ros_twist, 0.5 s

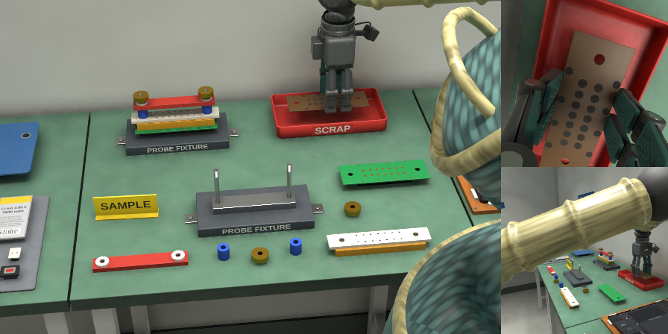R 824 -401 55, 0 0 -100, -87 50 0, 55. Camera -243 524 963, 66 -44 -61, -57 -82 -3

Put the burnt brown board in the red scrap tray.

twist: {linear: {x: -0.001, y: -0.001, z: -0.059}, angular: {x: 0.00, y: 0.00, z: 0.00}}
gripper: {position: 0.049}
